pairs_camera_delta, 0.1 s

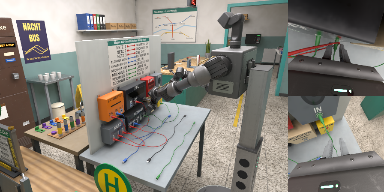R 263 -98 1879, -26 54 80, 65 -51 56, 23. L 46 151 1756, -26 72 64, 47 -48 74, 22. Base. Camera 1622, -3 -95 -32

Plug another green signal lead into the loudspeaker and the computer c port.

R: position x=+0 y=+0 z=+0 | L: position x=+12 y=-12 z=-16 rotation rx=+0.0 ry=-0.5 rz=-0.2 | base forward=+0 left=+0 turn_left=+0.0
